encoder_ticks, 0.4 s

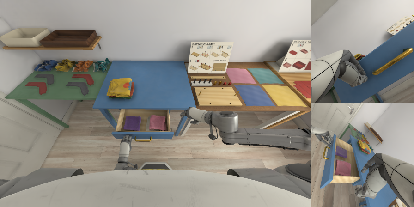R joints 29 77 -80 134 -12 -27 58, 426 -199 913, 25 9 -96, 55 81 22, 34, tips 13 16 134, 17 85 135, 7 47 80, -11 43 71. L joints -34 2 -23 95 25 28 -30, 372 188 707, 77 0 -64, -64 1 -77, 0, tips 17 -41 134, 18 -57 134, 7 -47 80, -11 -43 71. Torso joints 810. Base. Head 0 54. Camera 124 -2 1499, 59 0 -81, 0 -100 0
2374,2921,1133,3573,1916,1736,2709,34,13,16,134,17,85,135,7,47,80,-11,43,71,1662,2074,1786,3128,2332,2362,1709,0,17,-41,134,18,-57,134,7,-47,80,-11,-43,71,810,0,0,2048,2049,2663

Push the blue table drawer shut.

2376,2920,1132,3572,1918,1736,2708,34,13,16,134,17,85,135,7,47,80,-11,43,71,1690,2062,1801,3118,2335,2341,1705,0,17,-41,134,17,-63,136,7,-47,79,-11,-44,72,810,0,0,2048,2048,2663
